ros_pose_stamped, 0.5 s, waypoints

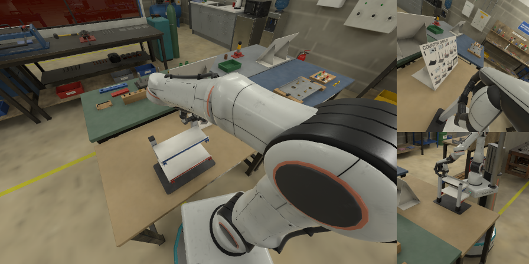R 510 66 268, 12 2 -99, 38 -92 2, 8, tips 25 47 154, 25 88 156, 9 64 90, -14 60 80, -31 60 72. Base. Head -11 49. Camera 17 142 756, 64 -13 -76, -20 -98 0
pose: {position: {x: 0.5098, y: 0.0664, z: 0.2683}, orientation: {x: 0.979, y: 0.195, z: 0.059, w: 0.000}}
gripper: {position: 0.0075}
thumb: {thumb_x: 0.0248, thumb_y: 0.0468, thumb_z: 0.1539}
index: {index_x: 0.0250, index_y: 0.0875, index_z: 0.1556}
middle: {middle_x: 0.0091, middle_y: 0.0637, middle_z: 0.0897}
ring: {ring_x: -0.0140, ring_y: 0.0602, ring_z: 0.0795}
little: {little_x: -0.0313, little_y: 0.0595, little_z: 0.0719}
base: {forward: 0.0000, left: 0.0000, turn_left: 0.000}
head: {pan: -0.198, tilt: 0.860}

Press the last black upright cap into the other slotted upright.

pose: {position: {x: 0.5102, y: 0.0658, z: 0.2629}, orientation: {x: 0.979, y: 0.195, z: 0.060, w: 0.000}}
gripper: {position: 0.0000}
thumb: {thumb_x: 0.0257, thumb_y: 0.0558, thumb_z: 0.1506}
index: {index_x: 0.0270, index_y: 0.0790, index_z: 0.1521}
middle: {middle_x: 0.0091, middle_y: 0.0638, middle_z: 0.0897}
ring: {ring_x: -0.0142, ring_y: 0.0605, ring_z: 0.0793}
little: {little_x: -0.0307, little_y: 0.0595, little_z: 0.0718}
base: {forward: -0.0002, left: 0.0001, turn_left: 0.000}
